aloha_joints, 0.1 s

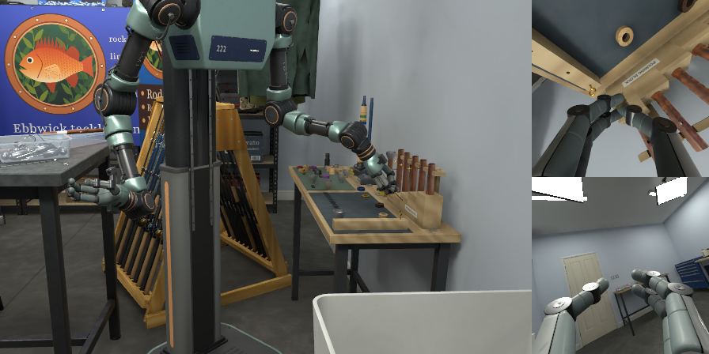R joints -41 7 69 67 103 81, 79 -489 225, 29 -84 45, -86 -44 -27, 31, tips 0 -25 145, 12 23 147, -12 23 147. L joints -11 10 97 -23 -61 -73, 453 401 122, 44 46 -77, -20 89 42, 0, tips 0 4 144, 12 -2 145, -12 -2 146. Torso joints 905. Base. Camera 1120 -992 496, -65 73 -22, 74 67 1
[-0.197, 0.178, 1.695, -0.394, -1.066, -1.283, 0.00, 0.000, 0.004, 0.144, 0.012, -0.002, 0.145, -0.012, -0.002, 0.146, -0.709, 0.117, 1.211, 1.177, 1.796, 1.412, 0.24, 0.000, -0.025, 0.145, 0.012, 0.023, 0.147, -0.012, 0.023, 0.147, 0.905, 0.000, 0.000, 0.000]

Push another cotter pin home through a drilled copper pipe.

[-0.254, 0.139, 1.682, -0.630, -0.931, -1.170, 0.00, 0.000, -0.003, 0.140, 0.012, 0.002, 0.142, -0.012, 0.004, 0.143, -0.709, 0.117, 1.211, 1.177, 1.796, 1.413, 0.25, 0.000, -0.025, 0.145, 0.012, 0.024, 0.147, -0.012, 0.023, 0.147, 0.905, 0.000, 0.000, 0.000]
